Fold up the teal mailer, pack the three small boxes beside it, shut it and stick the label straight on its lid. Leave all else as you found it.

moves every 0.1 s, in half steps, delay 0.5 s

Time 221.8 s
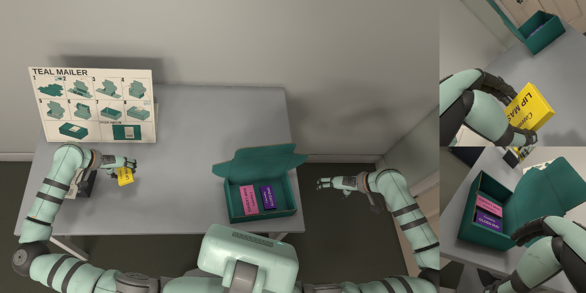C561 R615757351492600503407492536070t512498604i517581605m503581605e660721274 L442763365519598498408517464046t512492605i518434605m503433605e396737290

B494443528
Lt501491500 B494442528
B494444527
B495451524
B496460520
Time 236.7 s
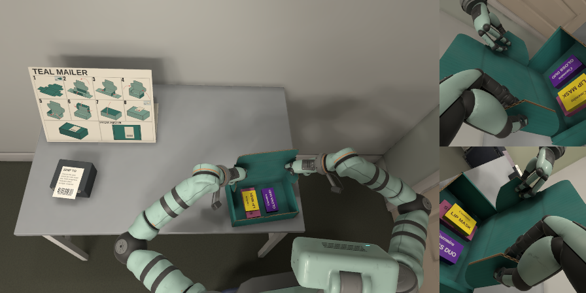C561 R582754366489597522401487508005t513521604i517534602m503543604e673741333 L534754358505597524409514462003t513471604i517461604m504450604e458742298

R485506484i498495497m501497499 L518506490
R489512480504500501500 L516512485507500501500
R496518473520500503500t501513497 L510518476521500504500
R502522467531500506500 L507522470531500506500
R503526469535498507500 L506526472534500506500i501508497
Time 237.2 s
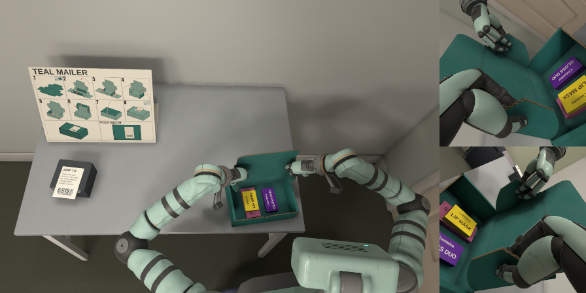C561 R581754365489597522401486508000t513523604i517534602m503537604e673741333 L536754358505597524409514462003t512472604i516461604m504452603e459743299

R505528473534496506500 L505528473534502503500
R506528477530494507500 L502528476531508503500
R507528479525488509500 L500530477527514502500
R509528480523482509500e526546444 L497530480524518499500
R510530482523478509500e528536442 L495530480524520499500t499489496
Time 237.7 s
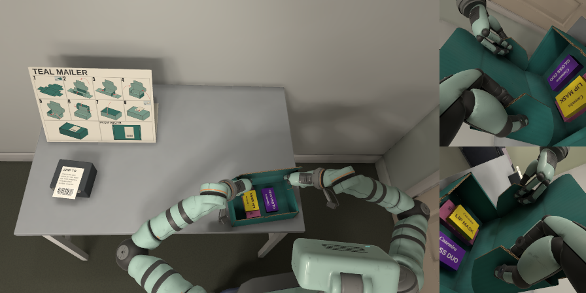C561 R580758359486592538402482506000t513522604i518533602m504534603e675746330 L539758352502591540408518464003t513471604i516460604m504452603e459749296

R511530483521478507500e530522445 L493532482523522500500
R513530487518478507500e529512452 L493532484520522500500
R510530490518478507500e527502462 L493530487520520500500
R509524494516482504500e521494476 L494524491516516502500
R506512497t503514496 L497512497508510500500t500491498
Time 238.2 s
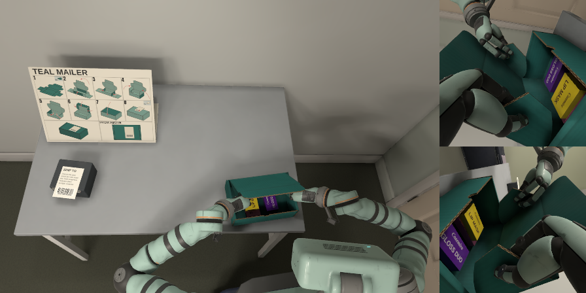C561 R582765353474577558404475490000t513522604i518533602m504534603e681759317 L539765346507578563405525480003t513471604i517460605m504452603e457762281

hold
hold
hold
Rt502509498i498497498
Rt500501500i500499500
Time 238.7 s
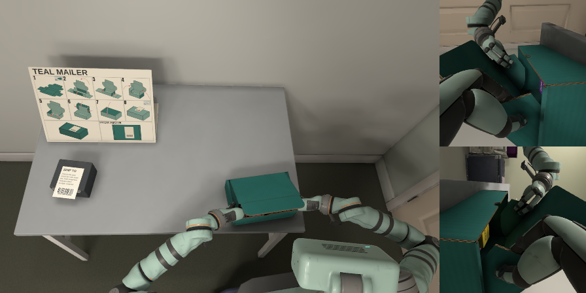C561 R584772351460566564409474469000t512522604i518534602m504535603e689762305 L537772343519566573404526501002t512470603i517460605m504452603e453764267

Rt500499500i500501500m500501500
Rt500498500m500502500
Rt500498500i501502501m500503500
Rt500498500m500503501
Rt501495500i504515503m501513502
Rt501489500i503522502m500520502
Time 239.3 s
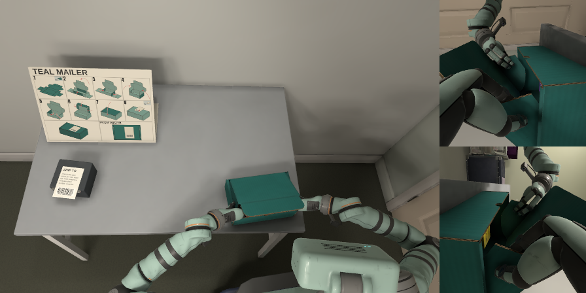C561 R584772351459566563409474469001t512522604i518535603m504535603e689761305 L537772343520565573404527502002t512471604i517460605m504452603e453764266

Rt501483500i501526502m500522502 Lt501491497i499510495
Rt501478499i498525501m499520501
Rt500488499i498518500m499516500
Rt500498500i497510500m499511500 Lt502493498i500509496
Rt500506500i498504499 Li500510496
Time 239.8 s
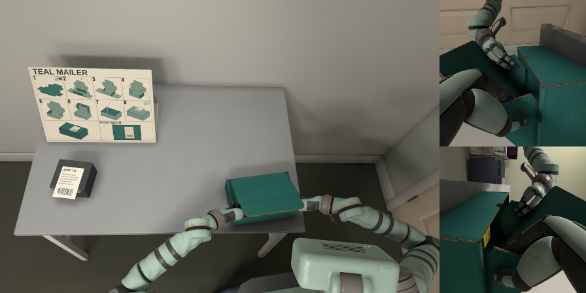C561 R584773351459566563409474468014t512516604i520541605m505543604e689761305 L537772343520565573404527502002t512470604i517460605m504452603e453764266

Rt500507501 Lt502492497i499510495
Rt500506500
Rt500505500
R504496493496496499500 Lt502493498
R512494480486490494500 Lt503494499i502509496
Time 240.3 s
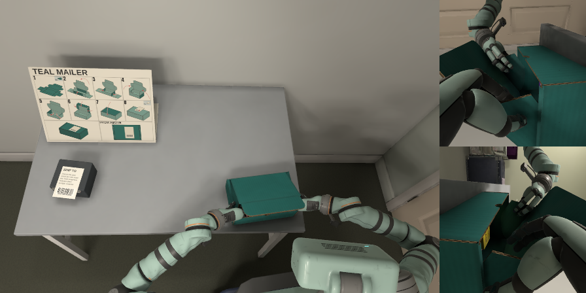C561 R584773351459566563409474468060t513498604i519571606m504570606e689761305 L537772343520565573404527502002t511470604i518460605m504452603e453764266

R519492471476486490500 Lt502496500m500499501
R523492466470482487500 Lt502497500i502507498
R524492468470480487500 Lt502495499i500508497
R527490473470482487500 Lt502493498
R540488481470484487500 L500500500t502492497i499509495m500501499
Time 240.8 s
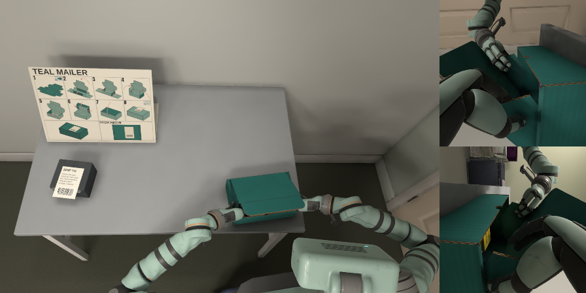C561 R585772350458568560409474467053t513506604i518572605m504571606e690760305 L537772343520565573404527502002t511470603i515460604m504452603e453764266

R567482488473488490500 Lt502490497i499510495
R585474498473492493500 Lt502491497
R588462515475494494500
R568448535477498497500
R526432553482502501500
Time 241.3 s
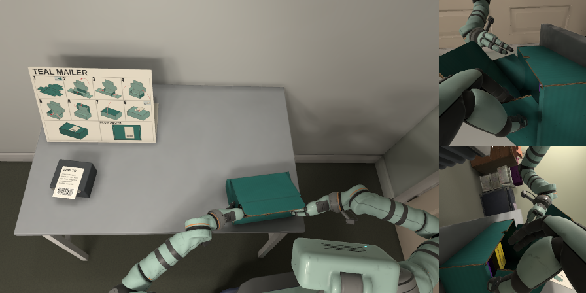C561 R592771341460586533412475460053t513506604i518572605m504571606e695743309 L537772343520565573404527502003t511471604i517460605m504451604e453764266

R489422561486504503500
R467424560489506503500
R447438552489506503500 Lt503491498i497510495
R422466529487506504500
R404490507489506506500
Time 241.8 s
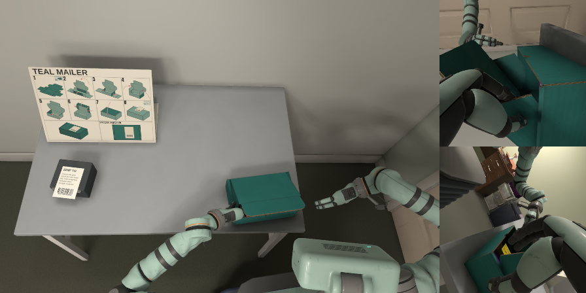C561 R611761345463592510413469462053t513506604i518572605m504571606e701729303 L537772343520565573404527502002t512471604i520460604m504452603e453764266

R397504497490506504500
R395510493490506504500 L500498497500500500500t504493498i502510496
R394510492490506504500 Lt504497500i502506498m500498501
R400512489491506506500e434518542 Lt503498500i502506498
R412520485491506506500 Lt503496499i501507497m500499501
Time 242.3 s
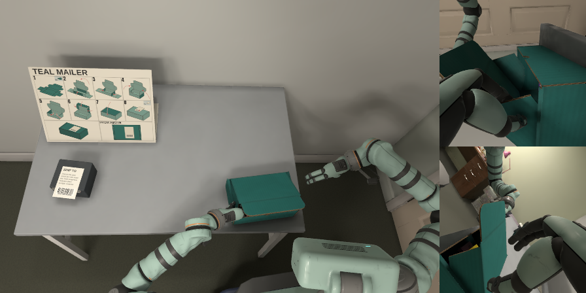C561 R597746357460592499413462470053t513506604i518572605m504571606e690730321 L537772344520565573404527502002t511470604i515460604m504452603e453764266

R432526479493506504500 Lt503495498i500508496
R465528476 L501498499t503493498i499509496m500501500
R490522479 Lt503492497i499510495
R500512486 Lt503491497i499511495m500502499
Lt503492498i498510495m500501499
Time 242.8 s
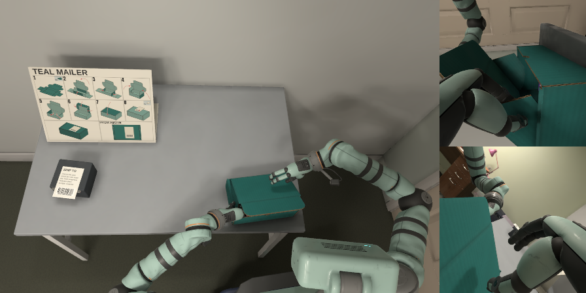C561 R568750356457590492413456478053t513506604i518572605m504571606e672736335 L537772343520565573404527502004t511471604i517459605m504450604e453764266

Lt503491497
Lt503495499i500508496m500499500
Lt502497499i501505498
Lt501500500i500501500m500500501
Lt500501500i500499500m500499500
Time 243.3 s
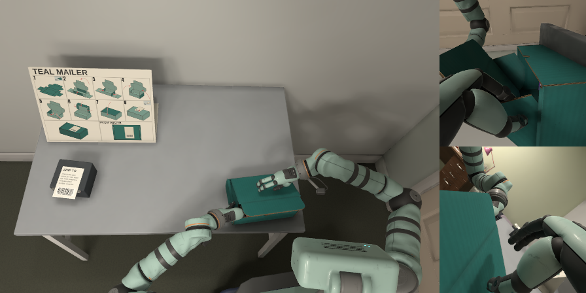C561 R561756352456589491413455481053t513506604i518572605m504571606e667740337 L537772344520565573404527502002t512471604i518460604m504451604e453764266

Lt500501500i499499500m500499500
Lt500502500i500498500m500498500
Lt500503500i500497500m500497500
Lt501508500i500489500m500492500
Lt501513501i500481501m500486501
Lt501517500i500477500m500483501
Lt501519500i501477500m500481501
Lt501517500i501481500m500483501
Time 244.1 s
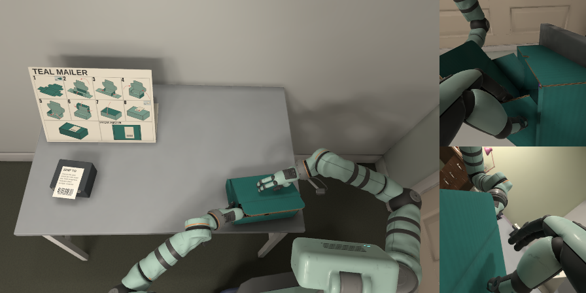C561 R561756352456589491413455481052t513506604i518572605m504571606e667741337 L537773343520565573404527502006t511473604i516458605m504450604e453764266

Lt500510500m500490500
Li501494500
Lt500501500
L500496492494502500500
L500494477483508503500
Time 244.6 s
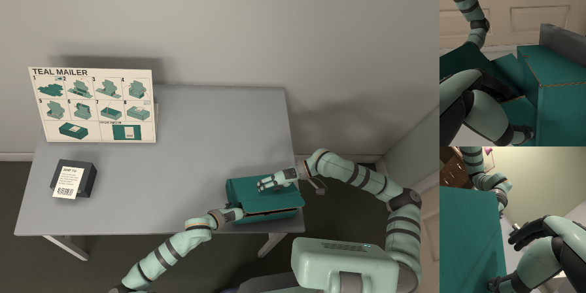C561 R561756352456589491413455481052t513507604i518572605m504571606e667741337 L537773344520565573404527502045t512490604i516434605m504431605e453764266

L500492466475514503500
L499492462469516502500e477446517
L496492462466516502500e481450518
L492490466466516502500
L476488467469516502500
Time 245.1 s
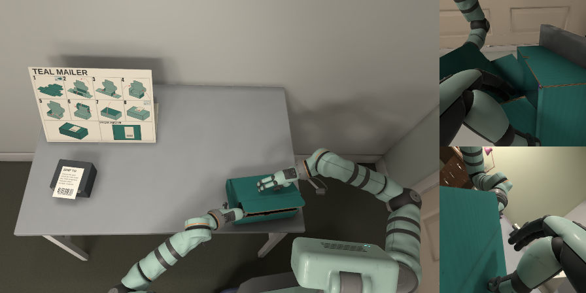C561 R561756352456589491413455481052t513507604i518572605m504571606e667741337 L537772343520567572404527502066t513500604i518422606m503422605e452763267

L447482465472512500500
L423478469473508498500
L412476488476506498500
L421476519479506498500
L446480562486504500500
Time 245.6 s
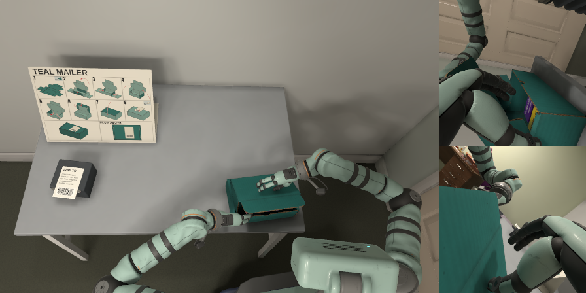C561 R561756352456589491413455481052t512507604i518572605m504571606e667741337 L536771333527585546404526508066t513500604i518422606m503421605e446749271

L468484590493504501500
Rt501499501 L479488602494504503500
L485488602494504503500
L490488602494504503500
R503502494 L509492592496504504500
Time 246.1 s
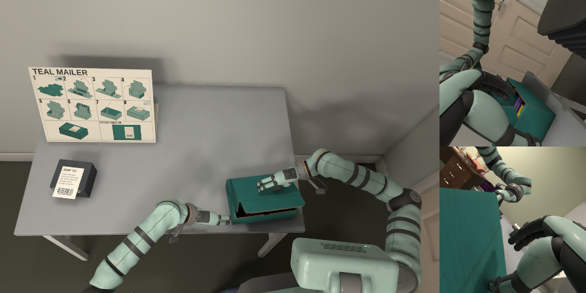C561 R561755351456589491413455481052t512507604i518572605m504571606e667741337 L517766328531592523405529510066t513500604i518422606m504421605e441735263

R506512492500502500500 L547502571496504504500
R509524486 L580508550496504504500
R507532482 L596512532497504503500
R506534483t501497499 L602514521496504501500
R503536486 L602514518496504501500
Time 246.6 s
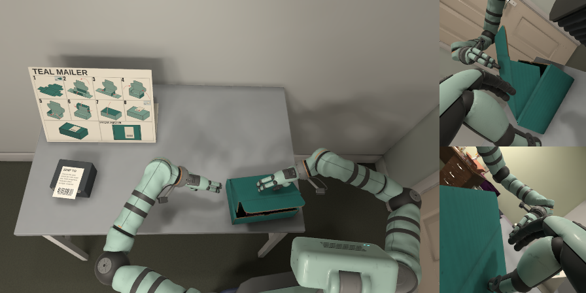C561 R561755352456589491413455481052t512507605i518572605m504571606e667740337 L511763355531594514405530512066t513500604i518422606m503421605e450739288

R502538487t501496499 L602514518496504501500
R502538490t501495499 L602514518496504501500
R501534493500502500500t501495500 L599514515496504501500e573500546
R503524494t501495500 L589512514497504503500
R501514496t501495500 L573510512499502501500
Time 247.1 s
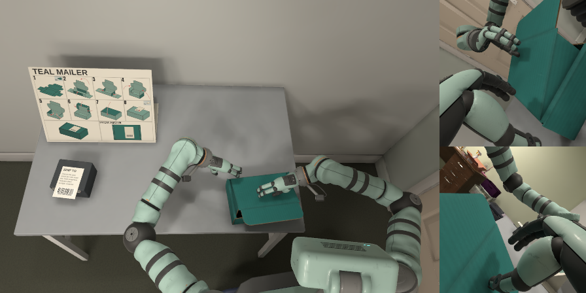C561 R562763349456589491412455482050t512509605i518572605m504571606e669744335 L531766368530595507405528516066t513500604i518422606m503421605e465742307

Rt501494500 L558508508499502501500
R497508497 L540506506
Rt502491500 L517500503500500500500
Rt502491501 L503498500
Rt502490501
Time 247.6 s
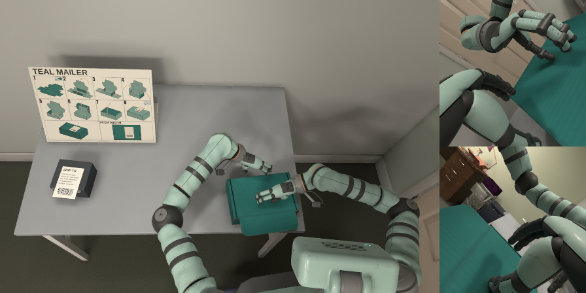C561 R563772347456589491412455483050t513509604i518572605m504571606e670750332 L557770373528596501406527519066t513500604i518422606m503421605e484743319

Rt502489501
hold
Rt503488500
Rt503487499 L497496500
hold
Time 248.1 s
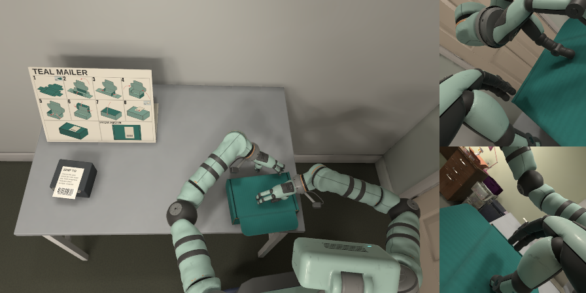C561 R563772347457590492412456483049t512510604i518572605m504571606e670750332 L567772375527596499406527519066t513500604i518422606m503421605e492743323

Rt503486499
hold
Rt503485500
L499498499
L499510499
L497524500500500497500
Rt504485498 L499526499
L500520492500500500500
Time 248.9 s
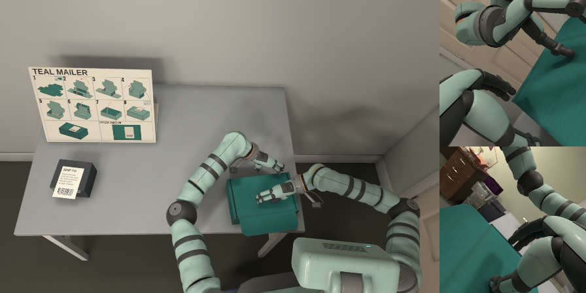C561 R563772347457590492412456483050t512509604i518572605m504571606e670749332 L566772375527596500406527519066t513500604i518422606m503421605e492743323

Rt504484498 L503514489501500507500
L504510493504500513500
L503504497503500511500
Rt504485498
Rt504486498
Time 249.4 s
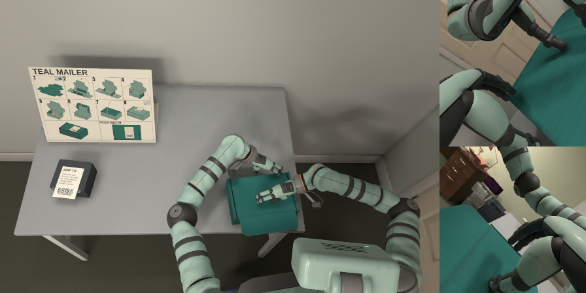C561 R563772347457590492412456482050t513509605i518572605m504571606e670749332 L566777375529596499406528519066t513500604i518422606m503421605e493746322

hold
R500508497t505488498 Lm500500501
R501494493t505489499
R502476484t505490499
R505466459t504495499
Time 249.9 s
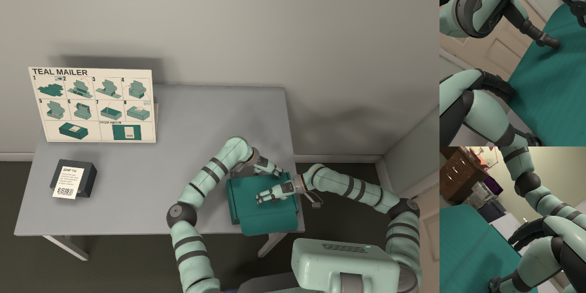C561 R563772347457590492412456482051t512508604i518572605m504571606e669749332 L566778374523597501404522520066t513500604i518421605m503421605e492745322

R511468428t498505501
R515484415t496508502
R514502417t496508502
R508520442t498504501e514508486 Lm500500501
R505536473e506520489
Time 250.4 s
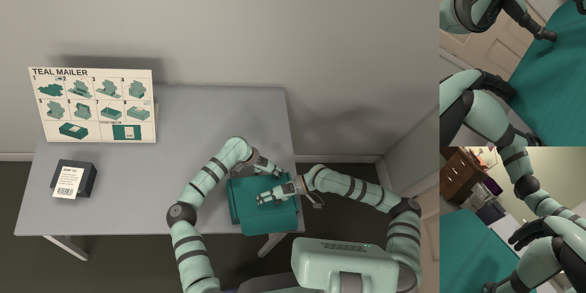C561 R563769344456590492412456483060t517499602i518572605m504571606e670749332 L566778374523597501405522520066t513500604i518421605m504421605e492745322

R502544490e502528487
R500546497
R499548499 L500506497
R499552499
R499550501
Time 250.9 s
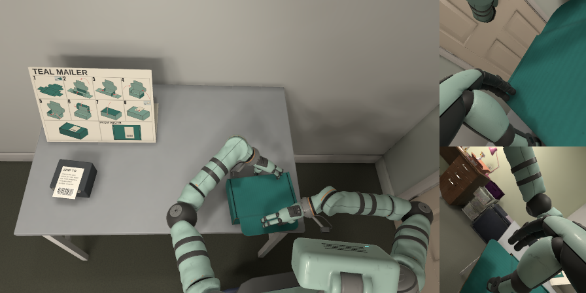C561 R566770326456589492412455483052t513506604i518572605m504571606e677746328 L567778374523597501404522520066t513500604i518422605m503422605e492745322

R499544504t499494501 L501506499499500501500
R497526511504500501500t497494500 L500504494499500496500i500500499
R497506520507500501500t495494500 L497502489497502489500m500499501
R495488524510500502500t494495500 L499498487497502486500
R495476524514500503500t493496500 L497496489497500486500i500499500
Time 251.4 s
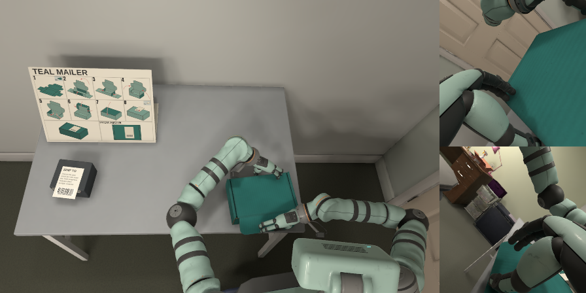C561 R566783325456589492412455483048t515511604i518572605m504571606e677754325 L567778374523597501404522520066t513500604i518422605m503422605e492745322

R496466518514500503500t491499499 L497494489497500486500t505497501i500500501
R496456513514498503500t494501500i500498501 L497494491496500484500t508497501m500501499
R497448508514498503500t497508500i500495500m500498499 L496494496496500482500t510496501
R499446504511500500500t499514500i500492500m500496499 L494496497496500479500t510495501
R496458507510512502500t498514499i500493499m500496499 L496496496496500484500t510495501
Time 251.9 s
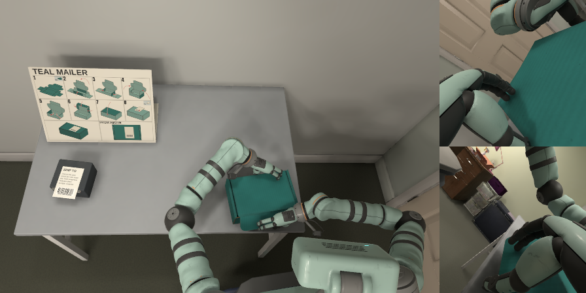C561 R566786329455589496413455481055t517504605i518572605m504571606e676757323 L566778372531595499407531520069t507503604i518422605m503421606e491748320

R494476508508526506500t497498499i500505500m500502500 L499496496497500491500t509495501
R494488506507528507500t496493499 L500498494499500493500t508495501
R496494504504524507500t498491500m499504501 L500498494499500493500
R496498501503520506500t499496500 L500498497t507495501
R496500501501520504500m498502501
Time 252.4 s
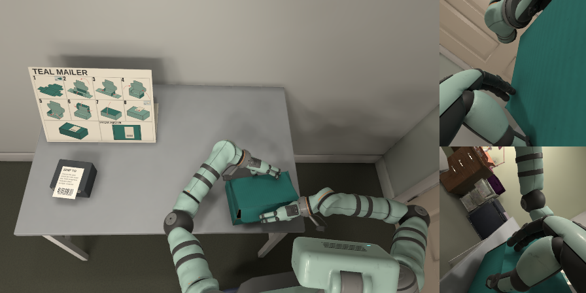C561 R565774332453588507413456477044t516511605i518566605m504569605e677751326 L566777372546589496413546519067t511502604i518421605m503422605e490753318

R496500501501522504500
R496502501503522506500m497501500
R496502501503520506500t501501500m497500500
R496502501501520504500 Lt505497501
R496502501500514503500m498499500
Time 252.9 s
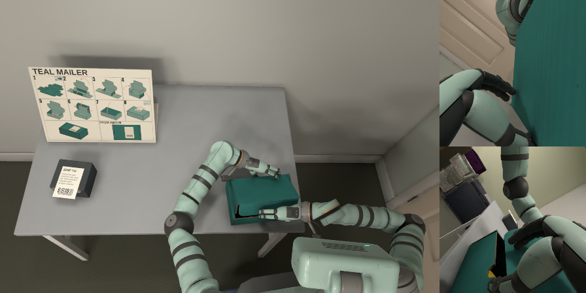C561 R564772334452585522413452495053t512506604i518572605m505573605e677758322 L566776372550586495416550519065t514500605i518422606m503422605e490755317

Lt504498500
Rm499499500
Rm499498500 Lt504499500
Lt503499500
R499508493501502499500 L503500494501502507500
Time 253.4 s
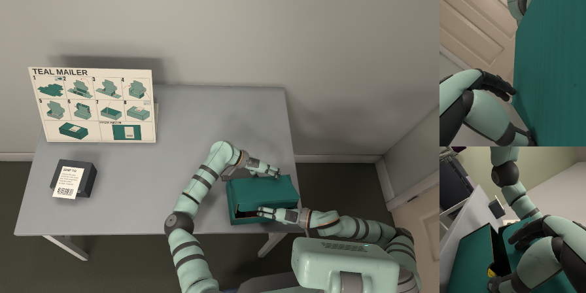C561 R563773335452582531416447510053t513507604i518572605m503573605e673772313 L566776372550586495416550519064t514499605i518422606m503422605e490755317

R496520487501504499500 L509502494503504517500t503499500
R497528486m500499500 L509502494503504520500
R500528489499498499500 L507504496504502518500t502499500
R501518493 L504504496503500511500t502499500
Rm500502500 L503502497
Li501502500
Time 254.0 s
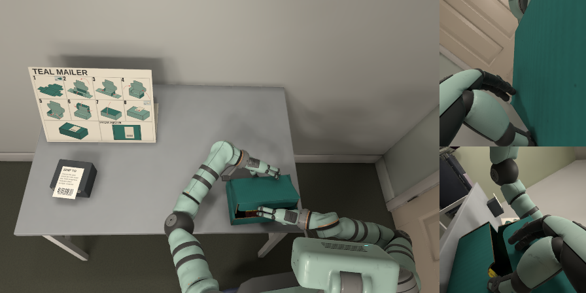C561 R563774334453582533416447511053t513507604i518572605m503572605e672774311 L566777371548588495415548520065t514499605i518422606m503422605e490754317

Lt501499500
Rm499503500 Li501503500
L503502497501498507500
Rm499503501 L506504497503498511500
R500486492500494497500m499503501 L506506497503500511500
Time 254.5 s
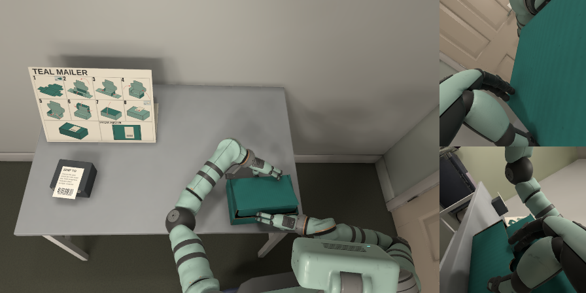C561 R562780332453582532415448511052t513507604i518572605m503570605e672777307 L567777371538593496410537523066t514500604i517420605m503422605e491750320

R503472483499486496500 L504506499503500511500i501504501e506486509
R504450482494482497500 L504506501503500511500t501499500
R503432483490482496500m500500499 L504506501503500511500
R499418493484484496500m501499499 L504508499503500511500t499500500i500505501
R497412508479486496500e492410572 L501508499501500510500
R495424532482490496500 L501506499i499505501
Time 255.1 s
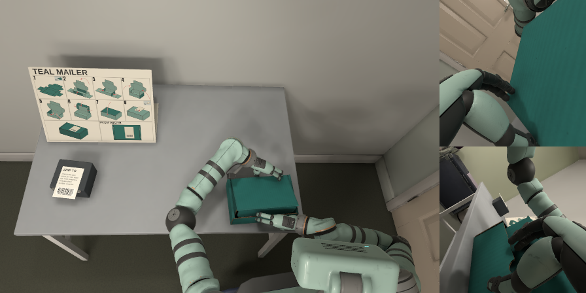C561 R562779331454583531415449510052t513507604i518572605m503572605e672776309 L567777371533594498408533522067t513500604i518420605m503422605e492749320

R492442555486492497500 L501504499501498504500i499506501
R491472568492496500500
R489506572 Li498506501
R492540552
R497564523
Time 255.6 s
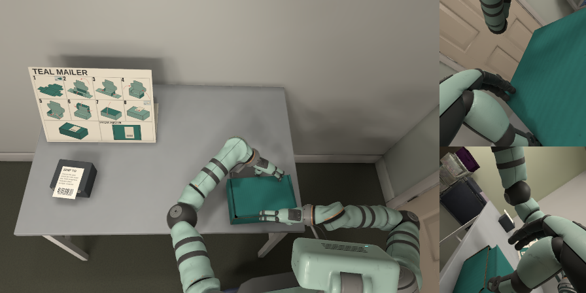C561 R563761329454587514412453502053t513507604i518572605m503573605e673756326 L568778372526597499406526523066t513500604i519420605m503422605e493746322

R500566500
R503556489 Li498506501
R503544489e500536477
R501536493
R500522497t500499500
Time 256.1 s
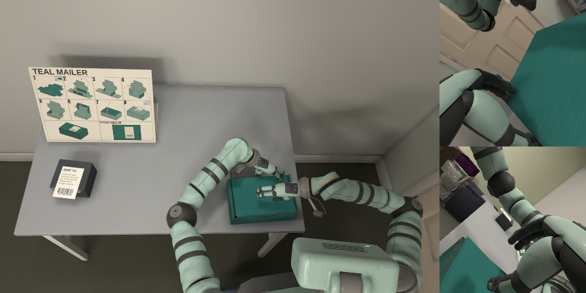C561 R560758345454589507411454502053t513507604i518572605m504573605e671748332 L568778372526597499406525523066t513500604i519421605m503422605e492746322

hold
Rt501496501 L497502500
R496506499t501494501 Li500502499
R497498500500500500500
Rt501493501 Li501501499
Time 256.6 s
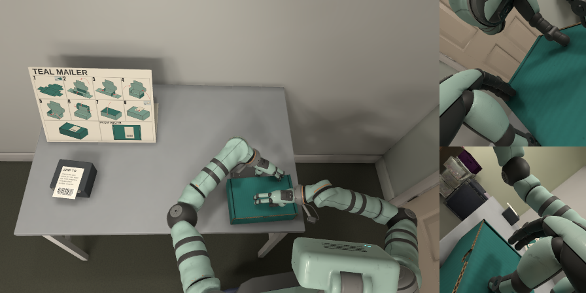C561 R561773345454588507411454502051t513508604i518572605m504573605e671758326 L568778372525597499406525523065t513500604i517423606m503422605e493746322

R499500499t501492500 Li501501500
hold
R500498497500500500500t501492500 Li501500501m500501501
hold
Rt501492500
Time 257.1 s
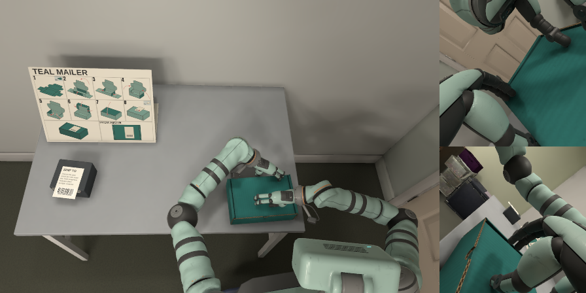C561 R561773345455589507411455502050t512510605i518572605m504573605e671758327 L568778372525597499406524523065t513500604i517423605m503421605e493746322

Rt500492499 Lm500502500
hold
Rt500490499i500502500m500502501 L500500503t500494500i500503500m500505500
Rt500490499 L498496510
R500502500m500501500 L497490514m499505500
R499508499t501490499 L498480513i500503500m499505500
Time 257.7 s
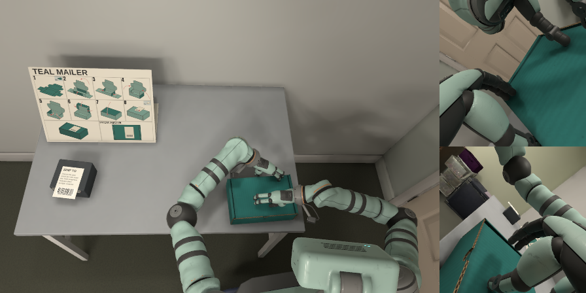C561 R561773345455589507411455502052t513507605i518572605m504573605e671758327 L568778372525597500406524523066t513500604i518423606m504420605e492746322

R500506497501500501500 L498466510i500499500m500501500
R500500497t500490499 L499454507t500494500i500502500m500501500
R499484499 L500446503t500499500m500502500
R499460499 L500442497t500495500
R511448500499502501500t500501500 L487448487500494500500t500502500
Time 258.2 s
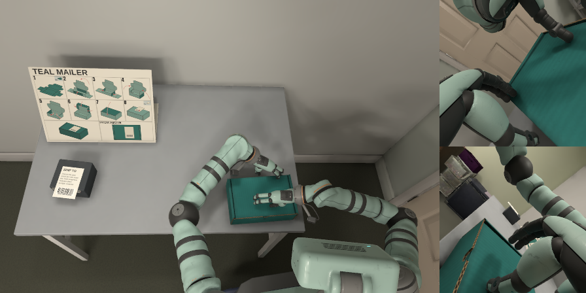C561 R561772345455589507411455502056t513505605i518574605m504574605e671758327 L567777374525597499406524523057t513495604i518425606m503425605e494745323

R537458506497508500500t500506501 L461468468499484501500
R555470513496514499500t500507501 L438482457496474501500
R563474516494516497500 L430486454496470501500
R561476516496516496500 L428488455496468501500
R554478515497514497500 L428488455496468501500e417486441
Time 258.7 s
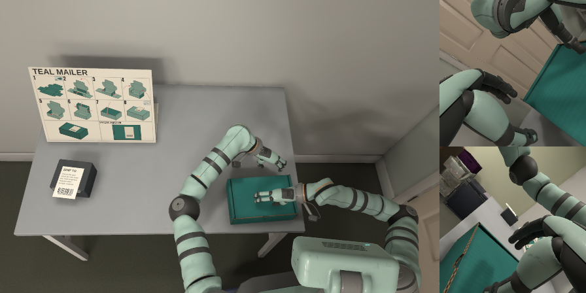C561 R561767345455589507411454502065t513497604i518574605m504574605e671755328 L567764376524597500405524522050t513491604i518427606m503428605e494738325

R544482513497510497500 L433488457496470501500
R532486507497508497500 L442490461496474501500
R521490504499506499500 L451490467497478500500
L461492474497484500500
L475494483499490501500
